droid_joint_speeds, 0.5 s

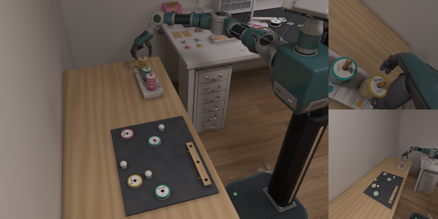R joints 55 85 -54 52 108 -57 -36, 467 -695 131, 0 0 -100, 100 -7 0, 63, tips 15 7 124, 24 84 125, 7 85 125, -10 42 59, -21 40 53. Torso joints 655. Base. Camera 825 700 948, -25 -72 -64, -94 34 -3

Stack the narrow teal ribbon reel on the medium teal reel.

[-0.05, 0.20, 0.02, 0.90, -0.39, 0.14, 0.89, 0.35, 0.000, 0.002, 0.000, -0.002, 0.001, 0.000, 0.000, 0.000, 0.000, 0.000, 0.000, 0.009, -0.001, -0.001, 0.006, 0.000, 0.000, 0.000, 0.000]
